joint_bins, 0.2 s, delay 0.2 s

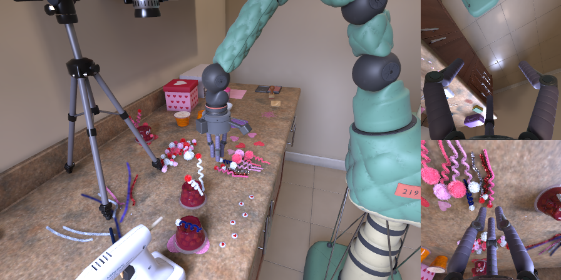R joints 59 2 30 94 -16 37 18, 261 -589 61, 1 0 -100, 91 41 1, 20. L joints -34 29 8 83 -17 72 41, 491 -63 292, 0 0 -100, 0 100 0, 102. Torso joints 295. Camera 877 -346 482, -80 -35 -48, -38 93 -4

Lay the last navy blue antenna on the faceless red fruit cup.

131 129 128 127 130 127 123 50 128 128 128 128 128 128 128 255 128
